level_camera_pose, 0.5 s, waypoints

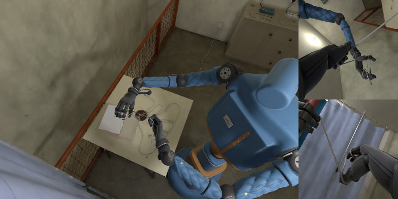R -106 962 480, -20 64 -74, -40 -75 -53, 57, tips 22 11 122, 27 84 125, 6 84 124, -16 84 122. L 1 901 415, -86 1 50, -50 -1 -86, 0, tips 65 -95 79, 25 -54 80, 6 -55 84, -14 -53 83. Camera 2377, 2 85 52, 100 -3 0
R473741370480564426460425447057t500500500i500500500m500500500r500500500 L500725354414501550450499414000t500500500i500500500m500500500r500500500

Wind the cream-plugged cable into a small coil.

R498752386510580440469446422069t492488498m500500501r499510499 L501724353414500551449500414000r501501498
